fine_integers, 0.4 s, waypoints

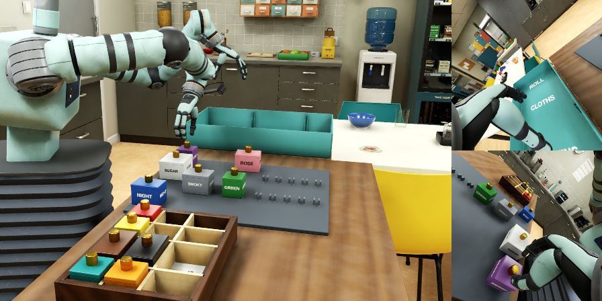R 412 13 104, 0 0 -100, -57 -82 0, 38, tips 13 14 104, 20 65 105, 5 65 105. L 565 244 240, 0 0 -100, -100 0 0, 81, tips 13 10 103, 18 -89 104, 3 -90 105. Base. Camera 357 -1286 438, 12 95 -28, 99 -12 1
41172,1265,10361,29988,-9363,-2,3752,1281,1447,10437,1955,6459,10525,524,6458,10516,56509,24388,23985,22198,-22203,-27,8060,1278,1032,10332,1779,-8902,10426,346,-8951,10525,0,0,0

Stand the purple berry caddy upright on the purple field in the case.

41130,1432,8173,29985,-9359,1,2593,1281,1947,10437,1955,5813,10527,522,5761,10517,56509,24410,23980,22205,-22207,-47,8060,1278,1032,10332,1779,-8902,10426,345,-8951,10525,7,6,3
